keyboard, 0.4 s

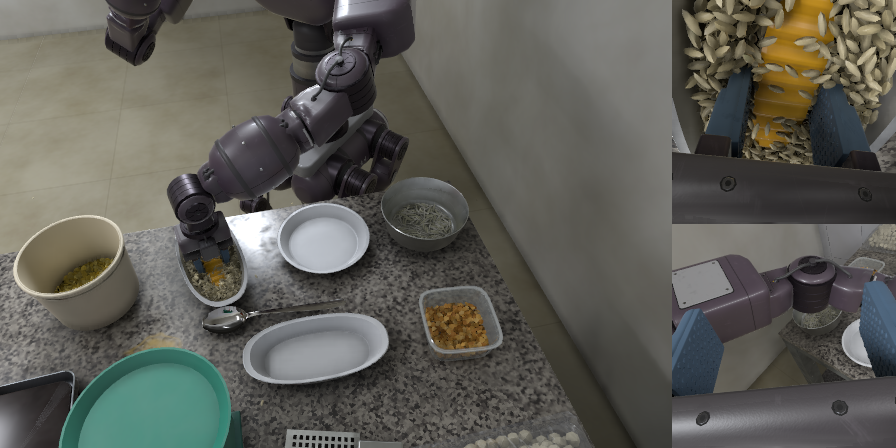R -227 304 936, 84 7 -54, -54 15 -83, 94. L -266 771 604, 0 100 -1, 90 0 43, 41. Camera 1594, -2 74 67, 100 2 0

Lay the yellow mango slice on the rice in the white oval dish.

L> d3 r42 s3 i1 q5 j2 x1
